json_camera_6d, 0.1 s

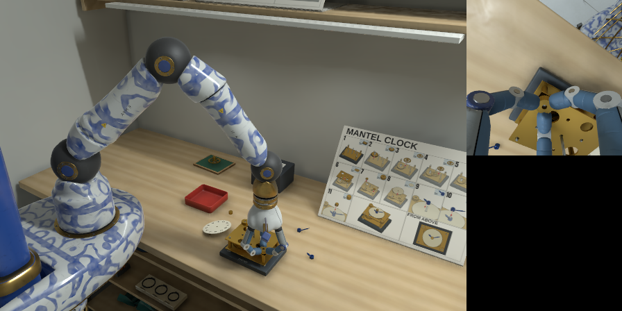R 79 251 1067, 1 90 44, -85 -23 48, 13, tips 0 -15 131, 13 8 132, -12 7 132. Base. Camera 766, 0 -89 -45
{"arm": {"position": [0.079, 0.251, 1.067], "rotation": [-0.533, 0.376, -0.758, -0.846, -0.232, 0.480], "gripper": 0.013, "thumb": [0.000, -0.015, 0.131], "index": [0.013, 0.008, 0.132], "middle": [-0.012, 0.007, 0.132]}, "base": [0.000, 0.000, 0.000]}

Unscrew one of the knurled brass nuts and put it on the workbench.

{"arm": {"position": [0.080, 0.252, 1.067], "rotation": [-0.577, 0.363, -0.732, -0.817, -0.251, 0.519], "gripper": 0.012, "thumb": [0.000, -0.016, 0.131], "index": [0.013, 0.009, 0.132], "middle": [-0.013, 0.007, 0.132]}, "base": [0.000, 0.000, 0.000]}
